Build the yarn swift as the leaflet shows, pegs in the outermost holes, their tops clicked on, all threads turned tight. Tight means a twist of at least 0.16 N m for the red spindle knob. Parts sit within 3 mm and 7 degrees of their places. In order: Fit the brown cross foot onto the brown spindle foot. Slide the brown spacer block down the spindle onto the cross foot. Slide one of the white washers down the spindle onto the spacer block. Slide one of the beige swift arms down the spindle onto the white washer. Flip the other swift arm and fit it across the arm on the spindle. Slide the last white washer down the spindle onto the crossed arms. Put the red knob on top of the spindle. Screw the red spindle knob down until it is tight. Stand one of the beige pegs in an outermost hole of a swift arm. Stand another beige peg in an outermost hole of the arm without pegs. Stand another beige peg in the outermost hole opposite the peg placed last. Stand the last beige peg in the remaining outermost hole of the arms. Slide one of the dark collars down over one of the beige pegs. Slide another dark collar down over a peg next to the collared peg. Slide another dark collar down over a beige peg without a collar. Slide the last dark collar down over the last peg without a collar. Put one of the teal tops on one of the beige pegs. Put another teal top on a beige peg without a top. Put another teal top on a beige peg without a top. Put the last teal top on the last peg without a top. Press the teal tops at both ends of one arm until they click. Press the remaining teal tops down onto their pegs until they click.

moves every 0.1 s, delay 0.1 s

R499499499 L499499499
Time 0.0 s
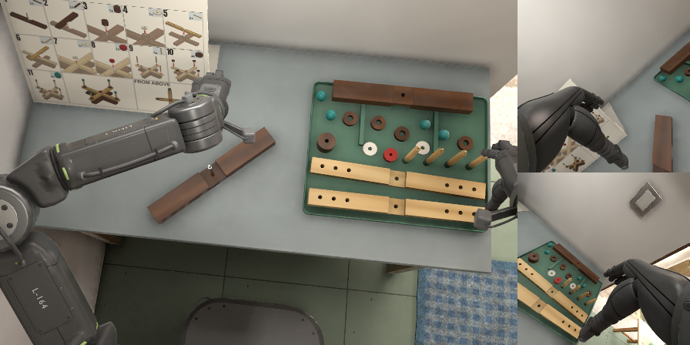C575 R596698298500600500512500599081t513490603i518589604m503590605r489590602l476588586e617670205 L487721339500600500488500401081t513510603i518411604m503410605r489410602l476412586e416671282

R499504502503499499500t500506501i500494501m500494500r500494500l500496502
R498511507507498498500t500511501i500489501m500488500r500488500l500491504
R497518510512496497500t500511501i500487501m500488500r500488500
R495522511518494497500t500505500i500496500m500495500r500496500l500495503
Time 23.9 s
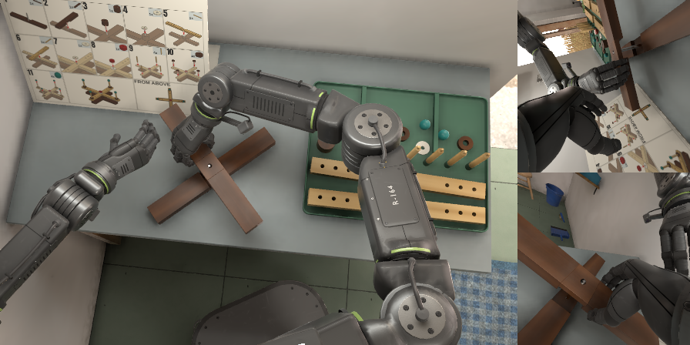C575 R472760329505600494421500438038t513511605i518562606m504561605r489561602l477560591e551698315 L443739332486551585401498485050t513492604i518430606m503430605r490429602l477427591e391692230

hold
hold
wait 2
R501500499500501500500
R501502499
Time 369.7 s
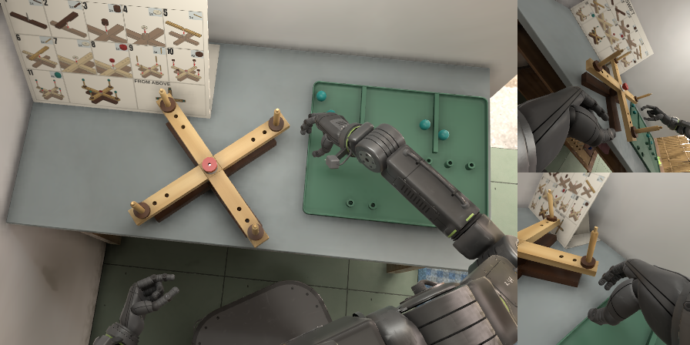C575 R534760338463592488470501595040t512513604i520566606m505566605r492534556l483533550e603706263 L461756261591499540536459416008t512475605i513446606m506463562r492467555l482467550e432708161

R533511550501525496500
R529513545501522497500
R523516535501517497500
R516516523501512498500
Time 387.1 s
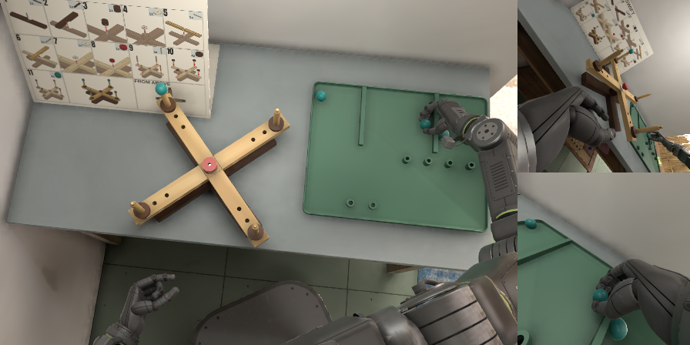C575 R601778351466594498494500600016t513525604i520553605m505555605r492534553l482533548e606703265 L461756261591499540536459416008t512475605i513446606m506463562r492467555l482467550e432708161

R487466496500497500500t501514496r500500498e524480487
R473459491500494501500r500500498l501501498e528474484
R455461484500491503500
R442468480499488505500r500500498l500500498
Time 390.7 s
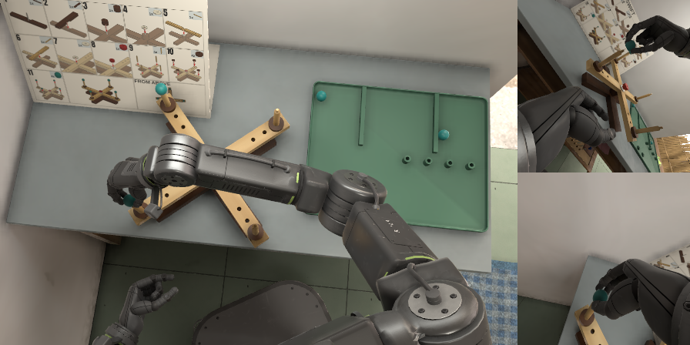C575 R443735299487594468407500537015t513525604i520552605m505554605r492535547l482535542e543707291 L461756261591499540536459416008t512475605i513446606m506463562r492467555l482467550e432708161

hold
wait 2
R503500500
hold
R503499500
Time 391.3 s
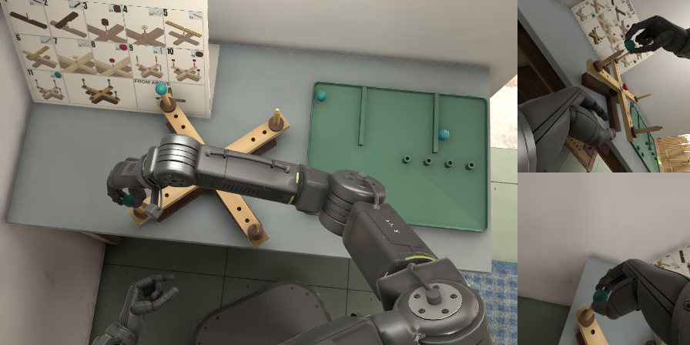C575 R443736299487594468407500537015t513525604i520552605m505554605r492535547l482535542e543707291 L461756261591499540536459416008t512475605i513446606m506463562r492467555l482467550e432708161

R502499500
R502499500
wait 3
R501501498
R501503498
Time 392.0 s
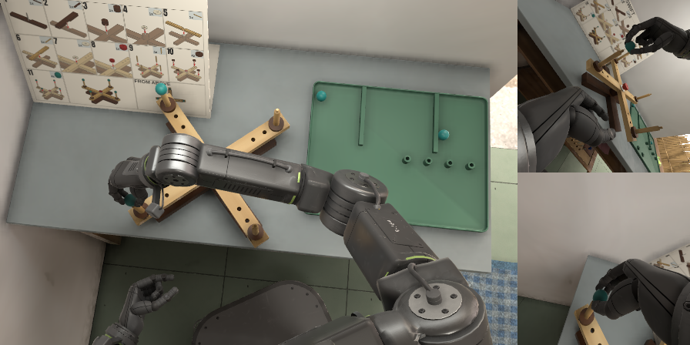C575 R444736300487594468407500537015t513525604i520552605m505554605r492535547l482535542e544707291 L461756261591499540536459416008t512475605i513446606m506463562r492467555l482467550e432708161

R501506497
R501508498t500514496m501492497r499501500
R501508498
R501507499
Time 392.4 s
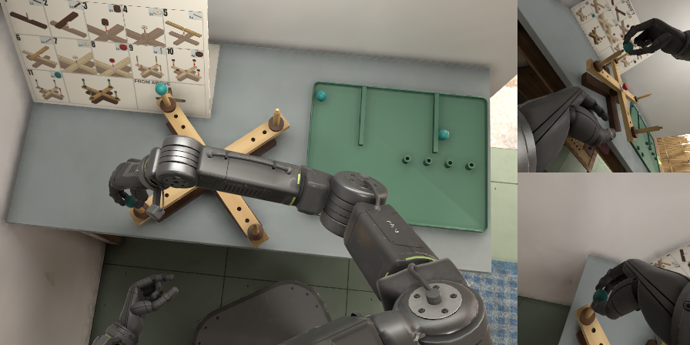C575 R444737299487594468407500537015t513525605i520552605m505554605r492535547l482535542e544708291 L461756261591499540536459416008t512475605i513446606m506463562r492467555l482467550e432708161

hold
hold
hold
hold
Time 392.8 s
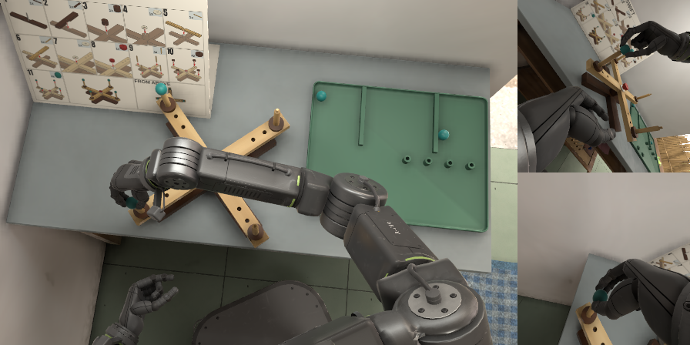C575 R444739299487594468407500537015t512525605i520552605m506554605r491536547l482535542e544708290 L461756261591499540536459416008t512475605i513446606m506463562r492467555l482467550e432708161

Rt501511497i499495498m499494498
Rt500504499i500498499m500498499
Rt500499500i500501500m500501500
Rt500499500i500501500
Rt500498500i500502500m500502500
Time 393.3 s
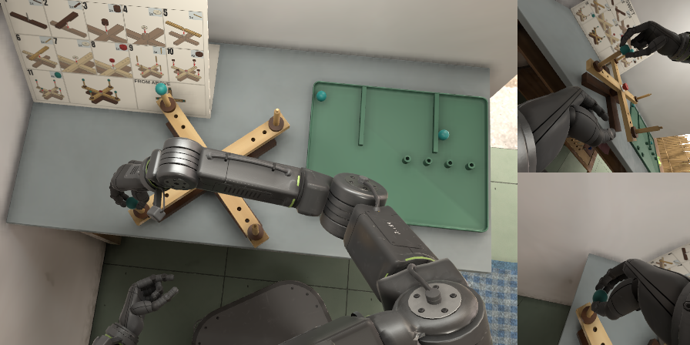C575 R444739299487594468407500537017t512523605i520552605m506555605r491536547l482535542e544708290 L461756261591499540536459416008t512475605i513446606m506463562r492467555l482467550e432708161

Rt500498500i500503500m500502500
Rt500495500i500507500m500505500r500499501l500499501
Rt500490500i500511500m500510500r500500503l501498502
Rt500490500i500511500m500510500r500500504l500499503
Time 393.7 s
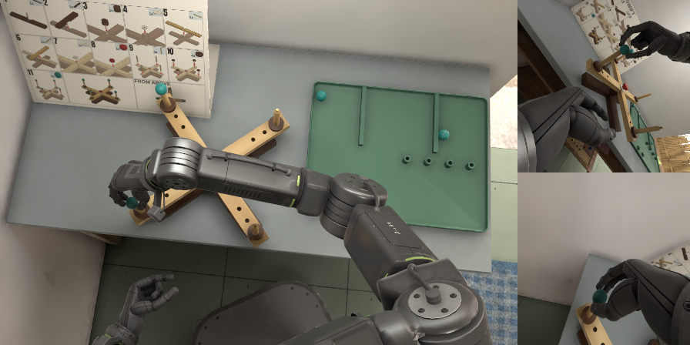C575 R444739299487594468407500537024t512521605i520556605m506558605r491536547l482535543e544708290 L461756261591499540536459416008t512475605i513446606m506463562r492467555l482467550e432708161

Rr500499503l500500504
Rm499503500r500497504l500499504
Rr500498503l500500503
hold
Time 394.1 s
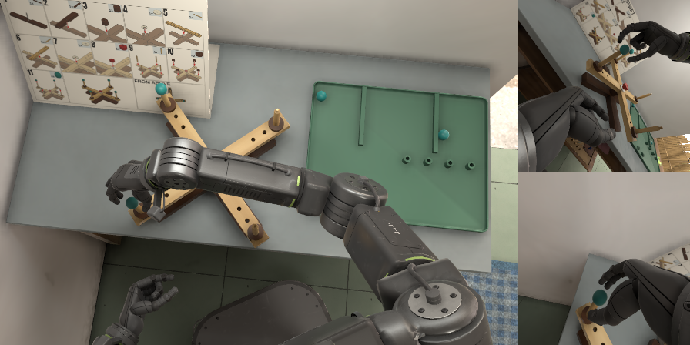C575 R444739299487594468407500537043t512511605i520567605m506568605r491534552l482534547e544708290 L461756261591499540536459416008t512475605i513446606m506463562r492467555l482467550e432708161

Rr500500502l500500501
R501497500
R501486500
R504473500r500501501l501500501
R516461504500503500500e515486520
